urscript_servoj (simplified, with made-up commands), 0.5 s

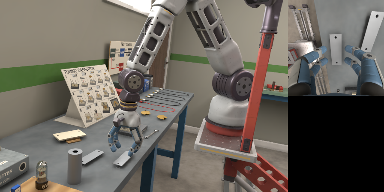R joints -41 33 125 0 21 43, 581 290 52, 1 1 -100, 100 -5 1, 46, tips 19 -31 146, 18 31 147, -18 31 146, -18 -31 146. Torso joints 482. Base. Camera 281 1070 442, 29 -93 -22, -94 -32 9
servoj([-0.7099, 0.5720, 2.1846, 0.0051, 0.3747, 0.7551])
rq_move(161)
set_thumb([0.019, -0.031, 0.146])
set_index([0.018, 0.031, 0.147])
set_middle([-0.018, 0.031, 0.146])
set_ring([-0.018, -0.031, 0.146])
set_torso([0.482])
set_base([0.000, 0.000, 0.0000])

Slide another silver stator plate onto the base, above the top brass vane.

servoj([-0.6989, 0.6444, 2.1937, 0.0071, 0.2924, 0.7349])
set_middle([-0.018, 0.032, 0.146])
set_ring([-0.018, -0.032, 0.147])
